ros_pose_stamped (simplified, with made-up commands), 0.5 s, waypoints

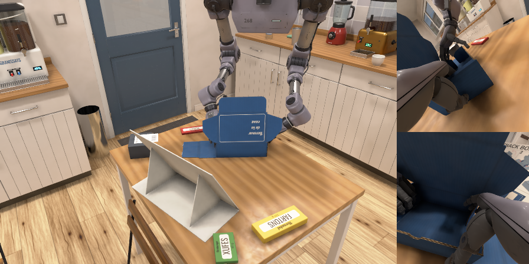R 255 -131 65, -6 41 -91, 99 16 1, 96, tips 15 -21 118, 27 115 119, 5 116 120, -17 116 116, -42 110 97. L 220 61 28, 8 -26 -96, -26 93 -27, 8, tips 15 -39 121, 22 -62 124, 5 -63 124, -12 -64 121, -32 -65 109. Base. Camera 1445 123 810, -82 -27 -51, -29 96 -4
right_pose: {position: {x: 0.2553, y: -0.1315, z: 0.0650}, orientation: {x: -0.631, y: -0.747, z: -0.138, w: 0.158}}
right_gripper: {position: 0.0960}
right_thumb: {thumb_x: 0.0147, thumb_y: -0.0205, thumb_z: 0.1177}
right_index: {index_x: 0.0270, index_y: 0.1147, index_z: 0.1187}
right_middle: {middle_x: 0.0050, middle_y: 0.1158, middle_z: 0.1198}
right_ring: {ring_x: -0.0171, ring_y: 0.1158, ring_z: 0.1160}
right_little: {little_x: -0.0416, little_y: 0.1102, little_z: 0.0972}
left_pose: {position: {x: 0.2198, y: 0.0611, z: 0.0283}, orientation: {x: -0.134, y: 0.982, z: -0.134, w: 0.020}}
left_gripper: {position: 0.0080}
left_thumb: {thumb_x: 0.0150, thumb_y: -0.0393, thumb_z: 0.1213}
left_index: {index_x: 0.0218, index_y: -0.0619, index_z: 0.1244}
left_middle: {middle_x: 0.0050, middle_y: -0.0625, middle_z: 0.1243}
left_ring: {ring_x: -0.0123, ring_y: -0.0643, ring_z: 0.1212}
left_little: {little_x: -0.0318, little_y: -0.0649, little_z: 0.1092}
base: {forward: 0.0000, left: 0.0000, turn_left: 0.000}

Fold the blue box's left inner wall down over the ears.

right_pose: {position: {x: 0.2556, y: -0.1316, z: 0.0648}, orientation: {x: -0.629, y: -0.747, z: -0.140, w: 0.162}}
right_thumb: {thumb_x: 0.0148, thumb_y: -0.0212, thumb_z: 0.1174}
right_index: {index_x: 0.0266, index_y: 0.1148, index_z: 0.1186}
right_middle: {middle_x: 0.0050, middle_y: 0.1150, middle_z: 0.1200}
right_ring: {ring_x: -0.0171, ring_y: 0.1126, ring_z: 0.1172}
right_little: {little_x: -0.0413, little_y: 0.1097, little_z: 0.0978}
left_pose: {position: {x: 0.2192, y: 0.0594, z: 0.0079}, orientation: {x: -0.136, y: 0.982, z: -0.131, w: 0.017}}
left_gripper: {position: 0.0000}
left_thumb: {thumb_x: 0.0187, thumb_y: -0.0631, thumb_z: 0.1103}
left_index: {index_x: 0.0208, index_y: -0.0473, index_z: 0.1190}
left_middle: {middle_x: 0.0050, middle_y: -0.0572, middle_z: 0.1227}
left_ring: {ring_x: -0.0123, ring_y: -0.0613, ring_z: 0.1203}
left_little: {little_x: -0.0326, little_y: -0.0628, little_z: 0.1091}
base: {forward: 0.0002, left: -0.0001, turn_left: 0.000}
